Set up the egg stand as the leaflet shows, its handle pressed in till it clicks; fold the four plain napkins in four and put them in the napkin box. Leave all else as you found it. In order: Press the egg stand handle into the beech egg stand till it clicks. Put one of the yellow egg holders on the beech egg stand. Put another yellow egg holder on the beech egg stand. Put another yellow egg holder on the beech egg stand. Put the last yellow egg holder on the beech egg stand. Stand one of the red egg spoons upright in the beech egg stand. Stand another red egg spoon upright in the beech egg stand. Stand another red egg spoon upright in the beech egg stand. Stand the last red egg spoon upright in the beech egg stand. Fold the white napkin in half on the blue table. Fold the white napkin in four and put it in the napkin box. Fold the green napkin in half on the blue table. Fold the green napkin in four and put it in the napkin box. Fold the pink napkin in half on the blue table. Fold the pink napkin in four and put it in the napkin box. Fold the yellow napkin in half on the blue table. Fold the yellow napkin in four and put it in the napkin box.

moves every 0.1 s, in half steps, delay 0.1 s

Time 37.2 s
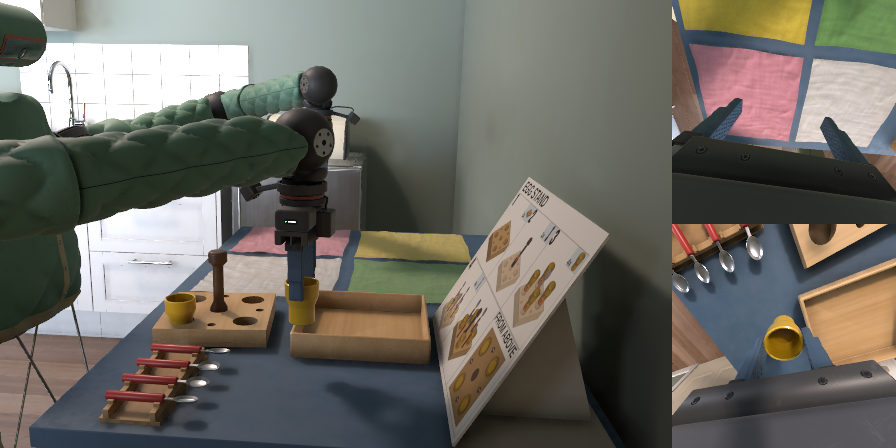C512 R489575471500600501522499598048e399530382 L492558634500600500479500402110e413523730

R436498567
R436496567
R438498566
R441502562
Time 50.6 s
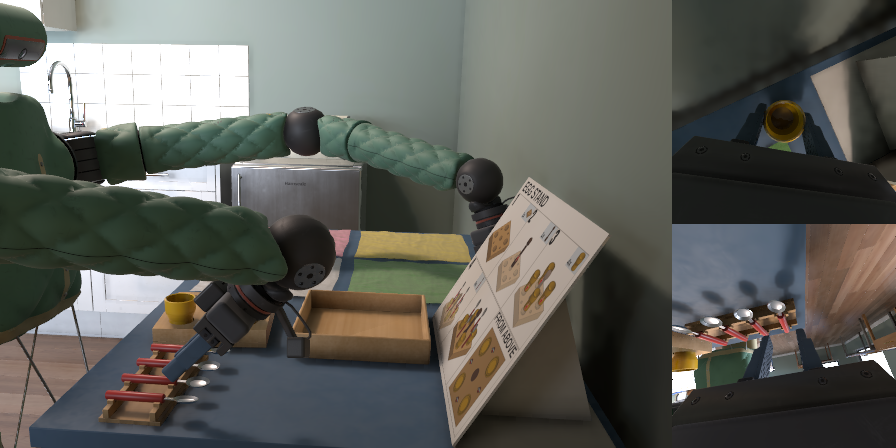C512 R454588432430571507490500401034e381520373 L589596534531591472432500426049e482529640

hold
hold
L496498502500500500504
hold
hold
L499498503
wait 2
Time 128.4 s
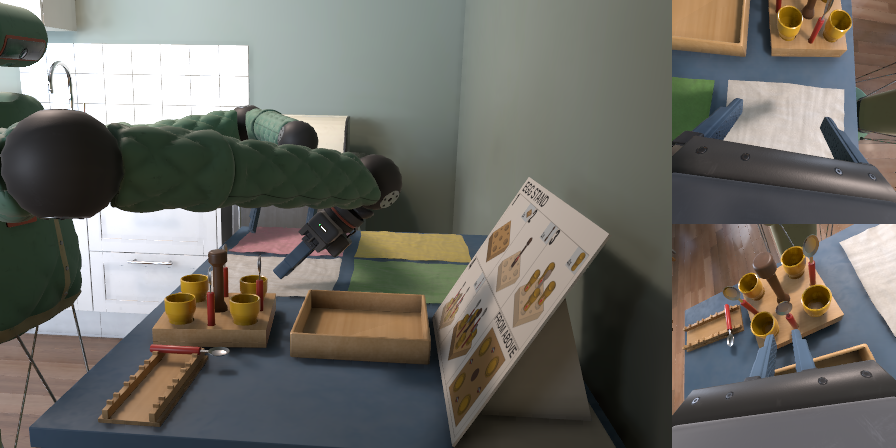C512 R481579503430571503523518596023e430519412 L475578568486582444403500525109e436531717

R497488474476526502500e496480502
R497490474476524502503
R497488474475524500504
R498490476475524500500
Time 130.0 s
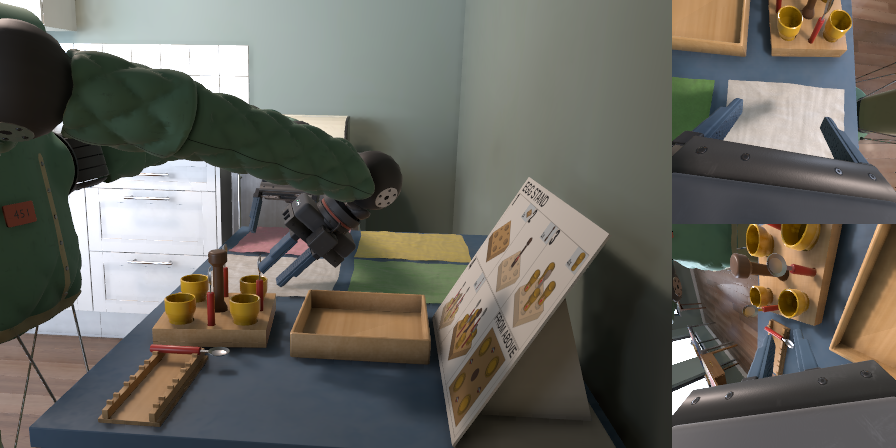C512 R478575486429571503569568522027e420499409 L475578569486582444403500525109e436532717

R491500484476526502500
R490500482475524500500e500484509
R489500483475524500500e500482512
R490498485478526501500e501484511
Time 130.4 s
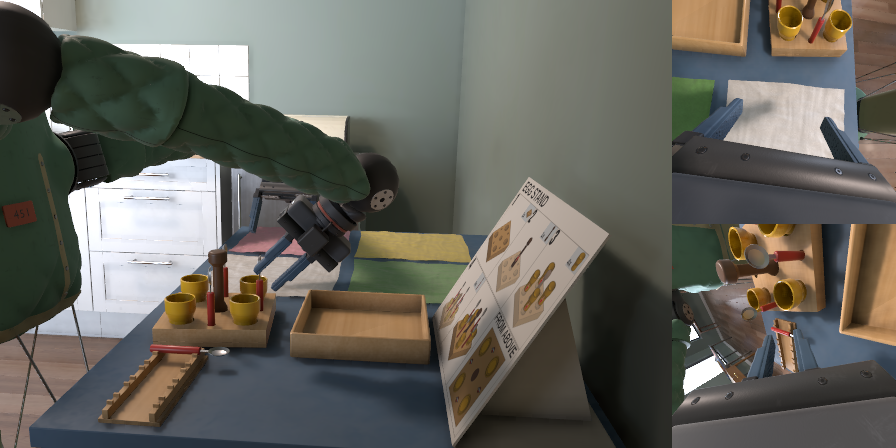C512 R476576482429571504570571496027e417494410 L475578568486582444403500525109e436532717

R490498485478526501500
R491500484476524502500
R491502484476524502500
R491500484476524502500
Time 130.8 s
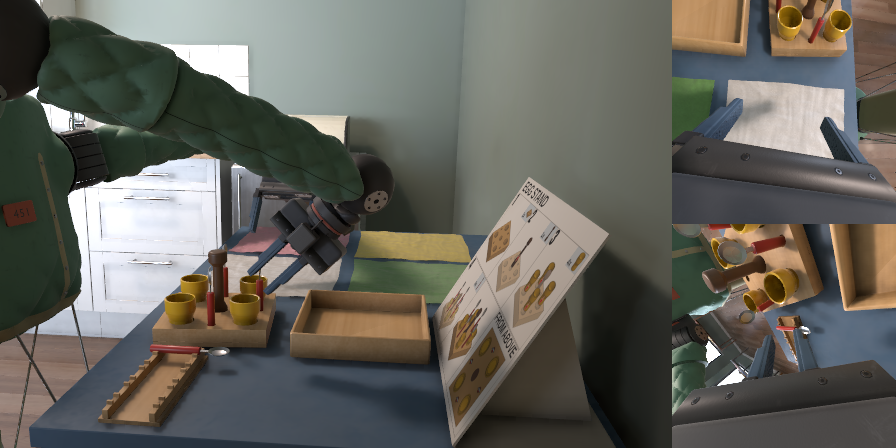C512 R474576479429570505566569470027e415490410 L475578569486582444403500525109e436531717

R490498482475524500500
R490498485477524499500e501500502
R490500485478524501500e501518490
R490502485476524502500e502516492
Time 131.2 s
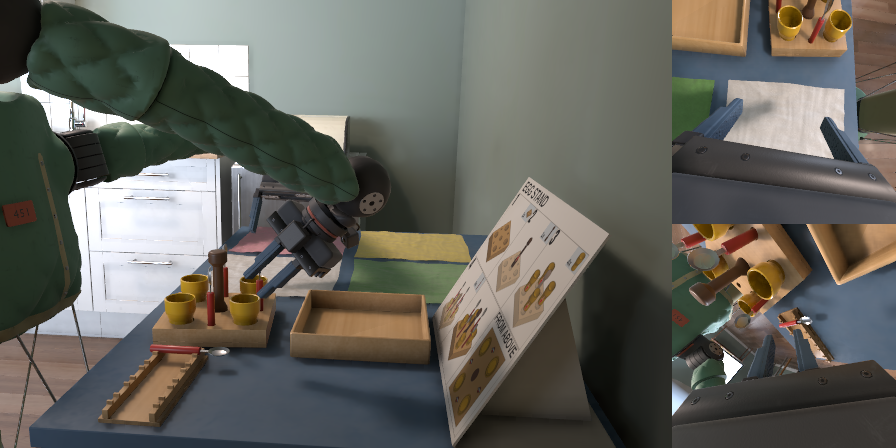C512 R473576476430571505558562447027e413488409 L475578569486582444403500525109e436532717

R487504484476526502500e502516492
R484506488476526502500e502522487
R483508489476524502500e501518490
R482510492478524501500e502516492
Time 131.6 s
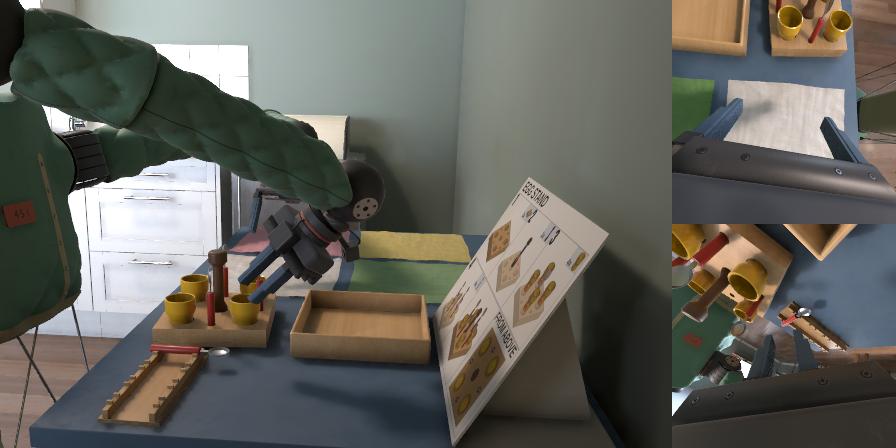C512 R470578474430571506545551426027e411490406 L475578569486582444403500525109e436532717

R480510493476526502500e499520487
R479512491476526502500e501518490
R480512493477524504500e501520490
R478512494477524504500e501524486
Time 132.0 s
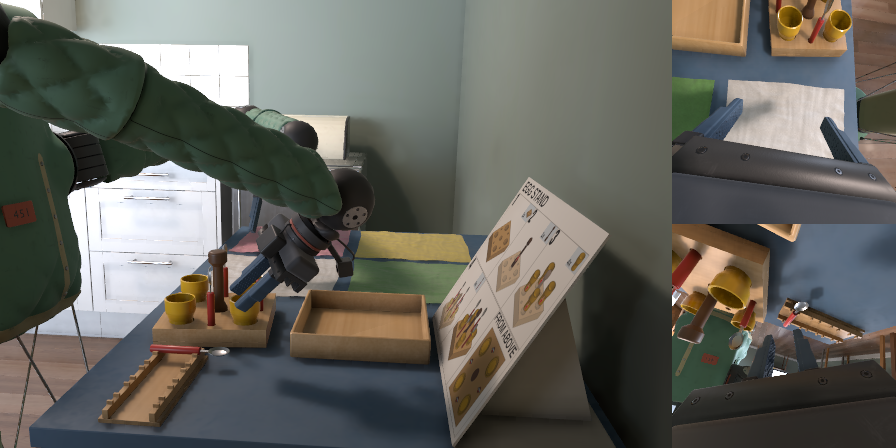C512 R467581472430571506529536411027e408492402 L475578568486582444403500525109e436532717

R479512491476524502500e500518488
R480510493478524501500e499518489
R478512494476526502500e499524487
R480512493476526502500e499518489
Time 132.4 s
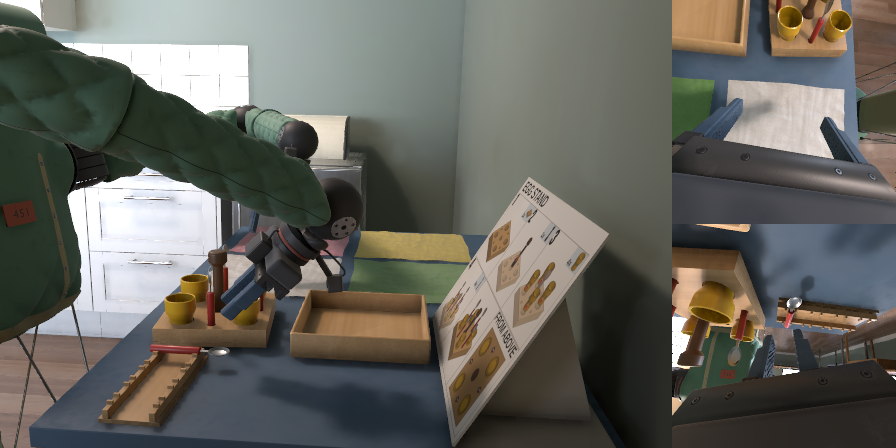C512 R462584471430571507511520403027e406495398 L475578569486582444403500525109e436532717

R479512491476524502500e499518489
R474518494480522502500e498530483
R467526498483518502500e498528483
R461536499489512501500
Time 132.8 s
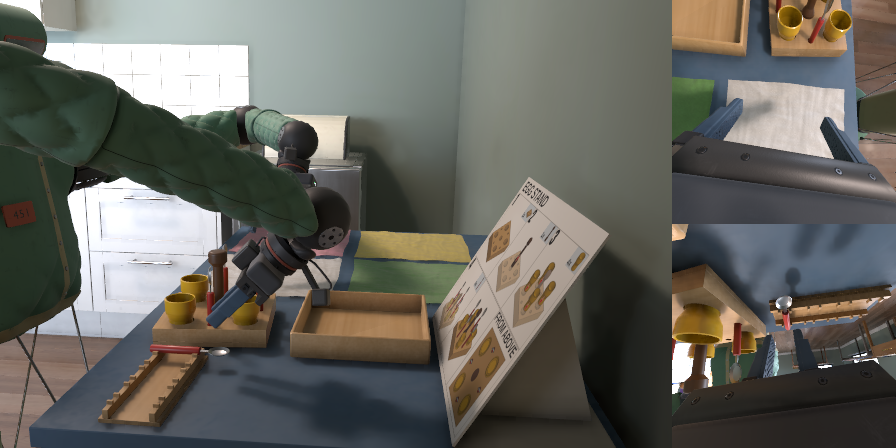C512 R457589470430571507492503400027e403499394 L475578569486582444403500525109e436532717

R455540502e497536481
R464532501e496546477
R478518501e500540484
R488506500e506524494
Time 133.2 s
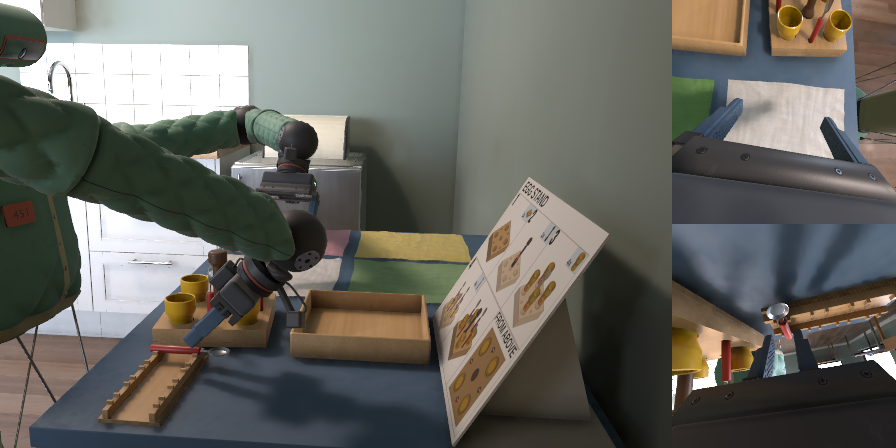C512 R450595470430571507490501401027e401506390 L475578569486582444403500525109e436532717

hold
hold
hold
R497498499
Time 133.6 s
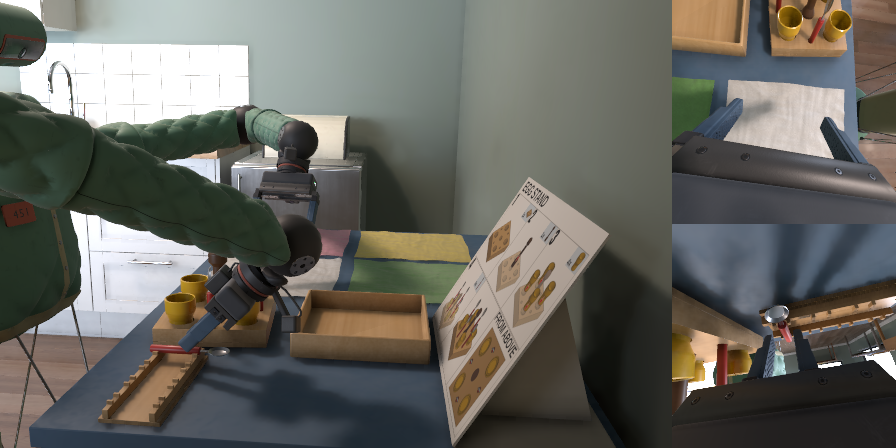C512 R449596470430571507490501400027e401506389 L475578569486582444403500525109e436531717

R496500500
R495502498
R492504498
R490506499
R490508499
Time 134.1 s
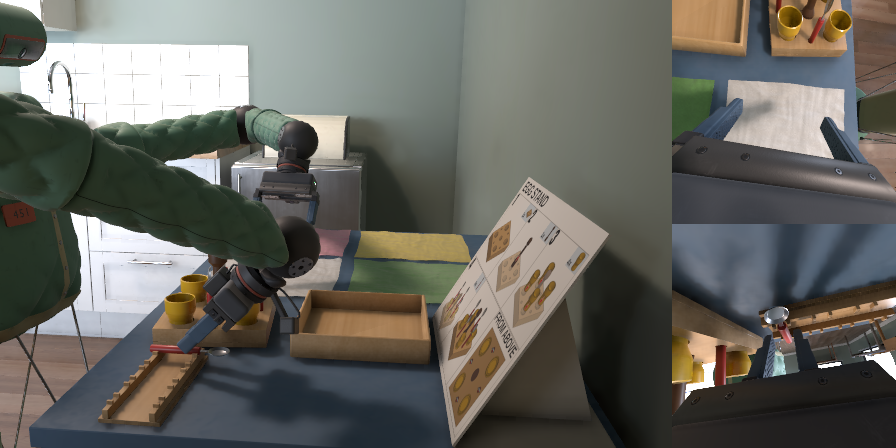C512 R448597470430571508490501400027e400507388 L475578569486582444403500525109e436531717

R490508499
R490506499
R488506500499502498500
R487506498
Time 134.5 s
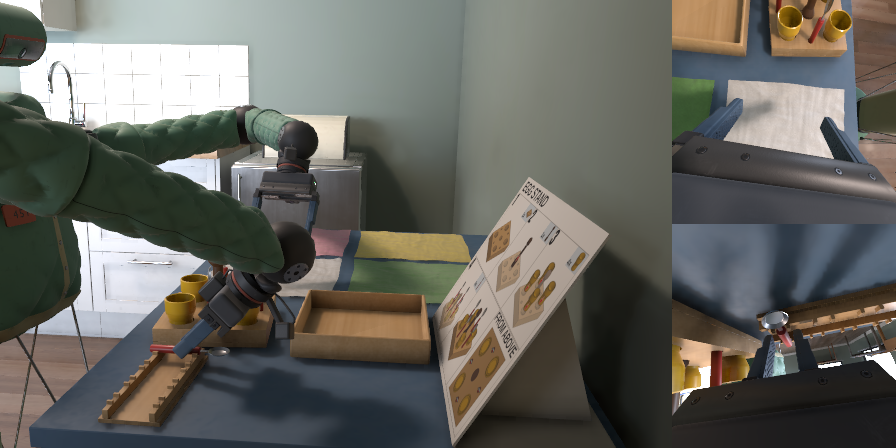C512 R447599470430571507490501401027e400508388 L475578569486582444403500525109e436531717

R490506499500500500500
R492504498
R495502498
hold
